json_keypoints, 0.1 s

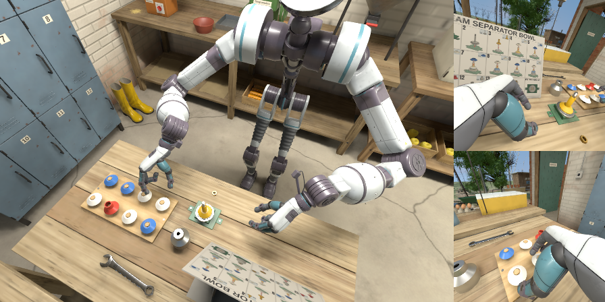R 727 -320 95, 42 34 -84, 66 -75 3, 47, tips 21 12 153, 22 104 155, 9 55 93. L 679 81 93, -1 -70 -71, -100 1 0, 19, tips 21 -30 153, 22 -85 155, 9 -54 93. Base. Camera 1013 90 899, -56 -23 -79, -40 92 2
{"right": {"points": [676.2, -360.6, 195.4, 704.6, -294.6, 93.5, 749.2, -345.0, 95.6], "thumb": [21.4, 11.6, 153.3], "index": [21.5, 104.0, 154.7], "middle": [8.8, 54.6, 93.2]}, "left": {"points": [680.3, 164.9, 178.8, 659.5, 81.0, 93.3, 698.6, 80.5, 93.2], "thumb": [21.1, -30.3, 153.2], "index": [22.4, -85.4, 154.9], "middle": [8.8, -54.3, 92.7]}, "base": [0.0, 0.0, 0.000]}

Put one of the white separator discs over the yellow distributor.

{"right": {"points": [679.0, -358.2, 189.4, 707.3, -292.2, 87.5, 751.9, -342.6, 89.6], "thumb": [21.3, 11.5, 153.2], "index": [21.0, 103.6, 154.6], "middle": [8.8, 54.6, 93.4]}, "left": {"points": [680.1, 164.4, 178.9, 659.3, 80.5, 93.4, 698.5, 80.0, 93.3], "thumb": [21.2, -30.2, 153.2], "index": [22.2, -85.2, 154.8], "middle": [8.8, -54.2, 92.8]}}
